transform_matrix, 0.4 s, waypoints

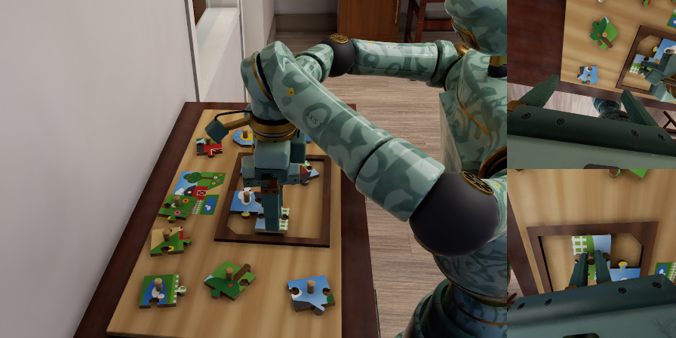R 505 106 974, -3 12 -99, 98 19 0, 13. L 475 286 1151, 0 0 -100, 0 -100 0, 110. Base. Camera 399 927 1655, 14 -81 -57, -99 -14 -5
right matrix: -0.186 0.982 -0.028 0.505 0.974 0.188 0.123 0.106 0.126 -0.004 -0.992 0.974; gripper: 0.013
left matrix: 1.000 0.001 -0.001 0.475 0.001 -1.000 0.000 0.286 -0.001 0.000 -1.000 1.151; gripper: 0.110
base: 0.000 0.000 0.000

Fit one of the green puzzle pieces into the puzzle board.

right matrix: -0.185 0.982 -0.035 0.504 0.975 0.188 0.117 0.106 0.121 -0.012 -0.993 0.969; gripper: 0.000
